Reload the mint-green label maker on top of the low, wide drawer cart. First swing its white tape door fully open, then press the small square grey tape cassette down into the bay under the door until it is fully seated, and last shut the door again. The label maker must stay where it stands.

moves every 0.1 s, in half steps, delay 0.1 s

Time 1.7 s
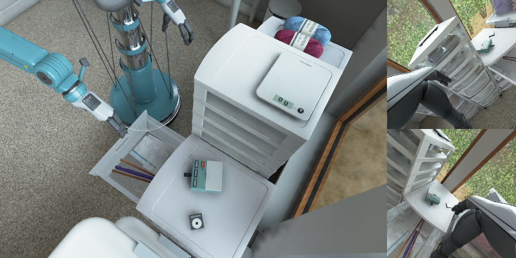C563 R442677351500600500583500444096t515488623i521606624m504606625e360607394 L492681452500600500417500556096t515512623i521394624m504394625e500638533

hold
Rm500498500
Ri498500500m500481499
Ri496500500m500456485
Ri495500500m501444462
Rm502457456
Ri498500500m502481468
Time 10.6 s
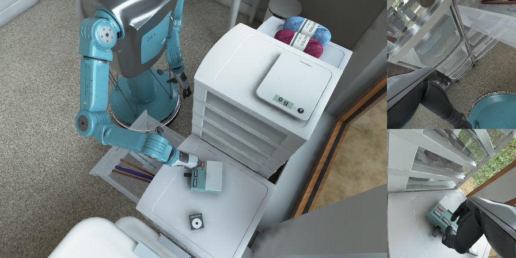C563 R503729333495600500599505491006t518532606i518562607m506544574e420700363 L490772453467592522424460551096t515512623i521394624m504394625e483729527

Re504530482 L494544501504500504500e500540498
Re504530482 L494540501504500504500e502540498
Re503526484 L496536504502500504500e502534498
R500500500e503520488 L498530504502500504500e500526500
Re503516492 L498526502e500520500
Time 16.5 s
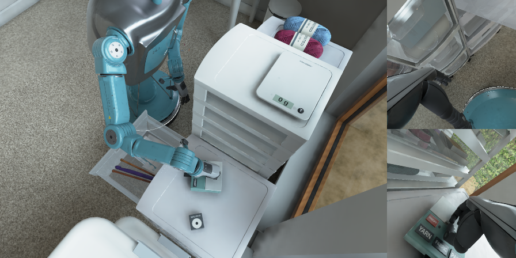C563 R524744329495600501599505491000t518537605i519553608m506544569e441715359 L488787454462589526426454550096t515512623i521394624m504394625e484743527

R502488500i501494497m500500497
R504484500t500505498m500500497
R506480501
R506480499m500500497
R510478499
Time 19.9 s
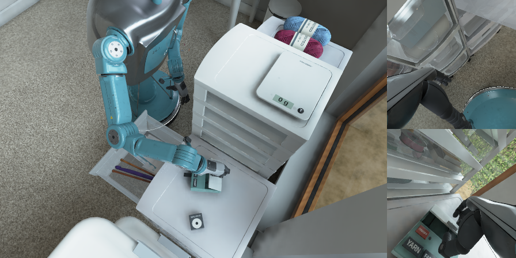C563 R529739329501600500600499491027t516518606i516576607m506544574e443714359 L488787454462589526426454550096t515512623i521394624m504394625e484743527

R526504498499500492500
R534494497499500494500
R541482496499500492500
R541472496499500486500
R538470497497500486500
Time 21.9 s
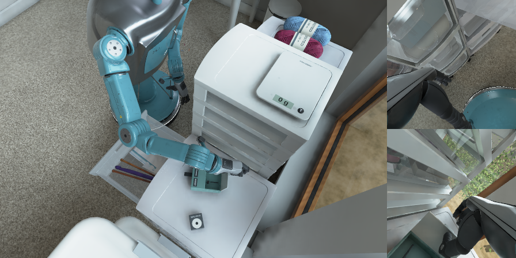C563 R546729328518598498598482491027t516518606i516576607m506544574e455711360 L488787454462589526426454550096t515512623i521394624m504394625e484743527

R473490469494496503500
R458514448489492507500
R450520433485488509500
R444520427483488509500
R442520427483488509500
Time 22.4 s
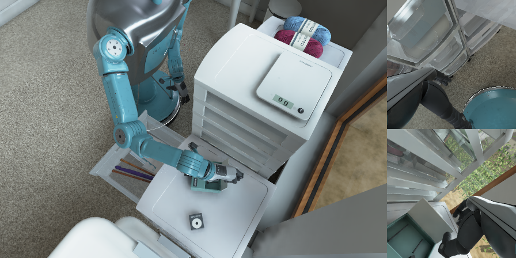C563 R538727317514599492599486498027t516518606i516576607m506544574e451707356 L488787454462589526426454550096t515512623i521394624m504394625e484743527

R442522427483488509500
R442526427481488510500
R442532429481488510500
R446538431483490509500
R455536442487492507500
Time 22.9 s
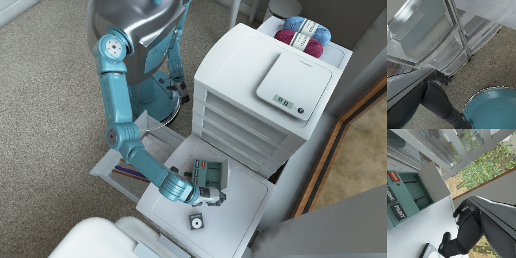C563 R522733297508597477599495511027t516518606i516576607m506544574e447702352 L488787454462589526426454550096t515512623i521394624m504394625e484743527

R466528455490494505500
R480516474492496503500
hold
R498502500
R500500500
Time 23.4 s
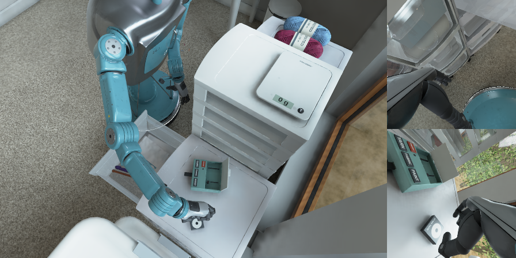C563 R514739287505595470599500517027t516518606i516576607m506544574e447700351 L488787454462589526426454550096t515512623i521394624m504394625e484743527

hold
Rt500499502i499502503
Rt502493510i499509512
Rt501484516i498520516
Rt498476515i500525512
Rt497478507i501515505
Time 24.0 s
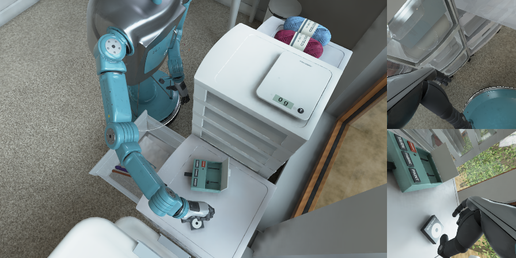C563 R514739287505595470599500516039t518511616i515587619m506544574e447700351 L488787454462589526426454550096t515512623i521394624m504394625e484743527

Rt500486501
Rt500493499i501503500
hold
Ri500503499
Rt499500500
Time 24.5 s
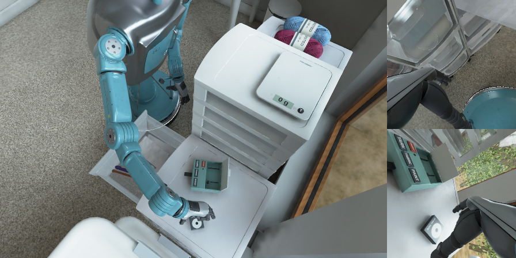C563 R514739287505595470599500516072t516488623i516605624m506544574e447700351 L488787454462589526426454550096t515512623i521394624m504394625e484743527

R500508500t499507502i499489502
R498522500t499512501i499483502
R498532500t500512501i500483501
R498532500t500511500i500488500
R498528500t500510500i500495500
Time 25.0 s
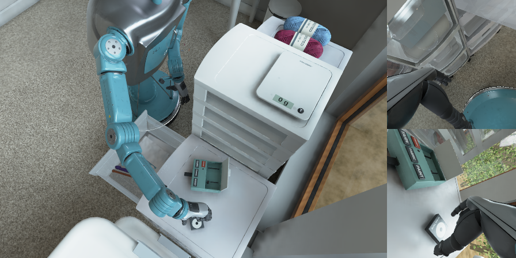C563 R514744287505595470599500516051t515500625i515588625m506544574e447701352 L488787454462589526426454550096t515512623i521394624m504394625e484743527

R500526500t500502500i500497500
R500522500t500505500i500492500m500500498
R500518500t500502500i500499500m499500500
R500512500t500503500m500500501
R500506500t500503500m500500501
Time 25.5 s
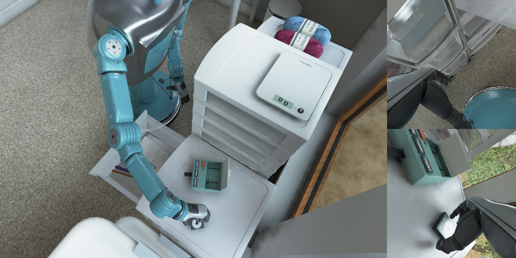C563 R514750287505595470599500516040t515507625i515581625m506544573e448702353 L488787454462589526426454550096t515512623i521394624m504394625e484743527

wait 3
Rt500501500i500498500
Rt500506500i500492500
Rt500511500i500488500
Rt500511500i500489500
Rt500502500i500499500
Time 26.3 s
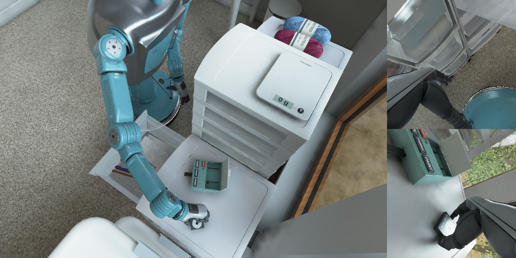C563 R514750287505595470599500516030t515515625i515576626m506544574e448703353 L488787454462589526426454550096t515512623i521394624m504394625e484743527

Rt501502499i501495499
Rt501507499i501491499m500500497
Rt501511498i502488498
Ri501489498m500500497
Rt500513498i501487498m500500497
Rm500500497
Rm500500497
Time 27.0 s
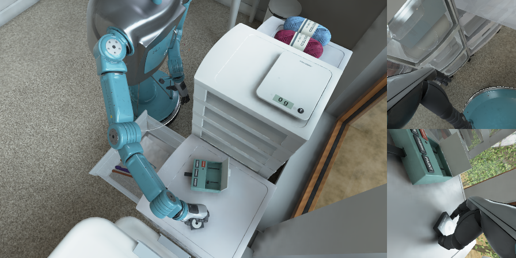C563 R514750287505595470599500516029t515515624i515575625m506544571e448703353 L488787454462589526426454550096t515512623i521394624m504394625e484743527

Rm500500497
R500498500
R502486502m500500497
R501470506
R505462516500488500500m500500497
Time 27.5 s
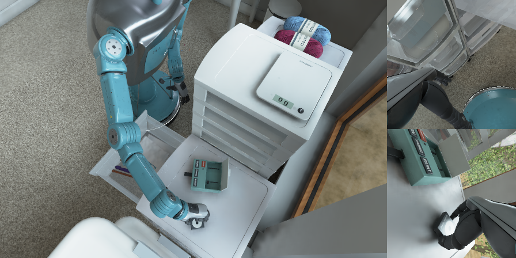C563 R514748287505595470599500516029t515515624i515575625m506544566e448702353 L488787454462589526426454550096t515512623i521394624m504394625e484743527

R510460527500474500500
R513462535500466500500
R515468539502464500500
R514474541502462500500
R516478544500462500500
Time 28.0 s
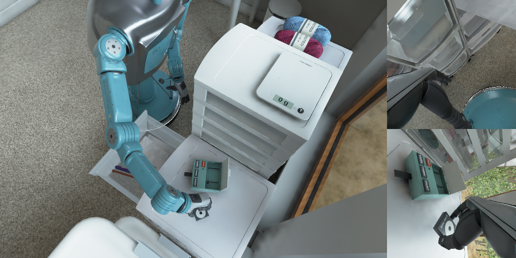C563 R517739296513595472591500541029t515515624i515575625m506544563e447700352 L488787454462589526426454550096t515512623i521394624m504394625e484743527

R516484546500462500500m500501499
R516490544502462500500
R514494541502462500500
R514498541500462500500
R514500541500462500500
